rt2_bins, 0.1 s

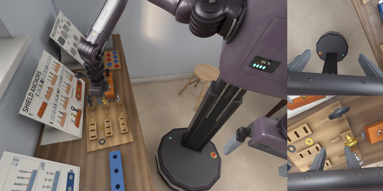R 201 -595 128, 0 0 -100, -95 -30 0, 41. L 375 -19 385, 0 0 -100, 0 -100 0, 110. Base. Camera 593 -226 730, -63 -22 -75, -39 92 5

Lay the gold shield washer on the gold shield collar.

0 141 134 119 128 128 139 159 128 128 128 128 128 128 0 128 128 128
